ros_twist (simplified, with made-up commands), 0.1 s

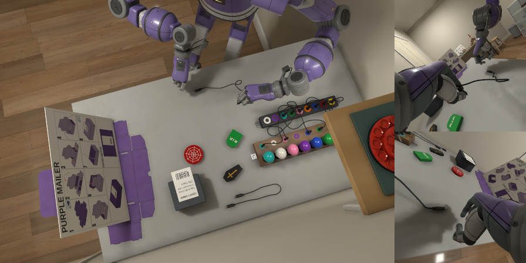R 311 -27 27, 0 0 -100, 98 20 0, 10, tips 18 29 106, 17 65 108, 6 43 74, -10 40 66. L 325 228 110, 33 -34 -88, -38 80 -45, 0, tips 15 -36 124, 16 -56 125, 7 -45 63, -11 -43 56. Base. Camera 746 213 1181, -22 -9 -97, -40 92 1

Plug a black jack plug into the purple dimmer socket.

right_twist: {linear: {x: 0.000, y: 0.000, z: 0.000}, angular: {x: 0.00, y: 0.00, z: 0.00}}
right_gripper: {position: 0.011}
right_thumb: {thumb_x: 0.000, thumb_y: 0.000, thumb_z: 0.000}
right_index: {index_x: 0.000, index_y: 0.000, index_z: 0.000}
right_middle: {middle_x: 0.000, middle_y: 0.000, middle_z: 0.000}
right_ring: {ring_x: 0.000, ring_y: 0.000, ring_z: 0.000}
left_twist: {linear: {x: 0.000, y: 0.000, z: 0.000}, angular: {x: 0.00, y: 0.00, z: 0.00}}
left_gripper: {position: 0.000}
left_thumb: {thumb_x: 0.000, thumb_y: 0.000, thumb_z: 0.000}
left_index: {index_x: 0.000, index_y: 0.000, index_z: 0.000}
left_middle: {middle_x: 0.000, middle_y: 0.000, middle_z: 0.000}
left_ring: {ring_x: 0.000, ring_y: 0.000, ring_z: 0.000}
cmd_vel: {linear: {x: 0.000, y: 0.000}, angular: {z: 0.00}}
